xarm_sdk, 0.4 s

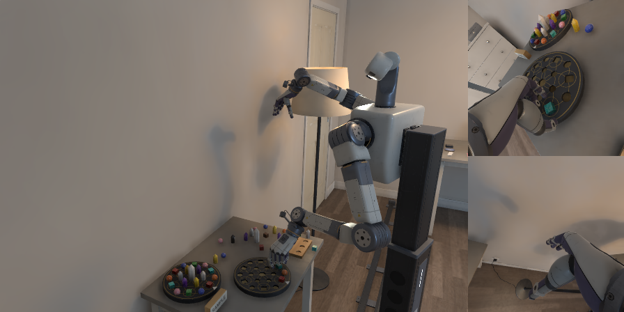R 605 -54 572, 0 0 -100, 100 0 0, 96, tips 15 -12 123, 21 106 124, 4 106 125, -13 107 122, -28 104 102. L 258 356 36, 0 -1 -100, -18 -98 1, 32, tips 15 -14 124, 15 -79 125, 6 -44 74, -10 -40 65, -21 -39 59. Camera -529 1269 886, 72 -62 -30, -66 -75 -2
right.set_servo_cartesian([605.4, -54.0, 572.0, -180.0, 0.0, 90.0])
right.set_gripper_position(850)
right.move_thumb(15.0, -12.0, 123.1)
right.move_index(21.1, 105.6, 124.2)
right.move_middle(4.0, 106.3, 125.3)
right.move_ring(-12.5, 106.7, 121.6)
right.move_little(-28.1, 104.4, 102.2)
left.set_servo_cartesian([258.3, 356.3, 35.6, 179.6, 0.1, -10.5])
left.set_gripper_position(280)
left.move_thumb(15.0, -14.5, 123.8)
left.move_index(15.5, -78.7, 125.0)
left.move_middle(5.8, -43.6, 73.6)
left.move_ring(-9.7, -40.3, 65.0)
left.move_little(-21.3, -38.6, 58.8)

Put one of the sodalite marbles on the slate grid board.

right.set_servo_cartesian([605.4, -53.9, 572.1, -180.0, 0.0, 89.9])
left.set_servo_cartesian([274.0, 344.0, 75.9, 179.6, 0.1, -10.5])
left.set_gripper_position(281)
left.move_thumb(15.1, -14.0, 123.8)
left.move_index(15.5, -78.8, 125.0)
left.move_middle(5.7, -43.6, 73.7)
left.move_ring(-9.7, -40.4, 66.0)
left.move_little(-21.2, -38.7, 59.2)
